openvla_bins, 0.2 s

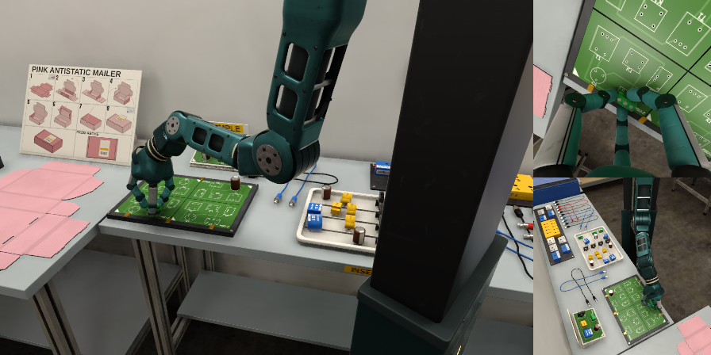R -280 69 903, -19 83 53, 95 28 -10, 18, tips 0 -17 151, 15 9 152, -15 9 152. Base. Camera 534, -1 -87 -49

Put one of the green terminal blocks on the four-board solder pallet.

128 130 130 128 129 128 6 128 128 128 128 128 128 128 129 128 128 128 128
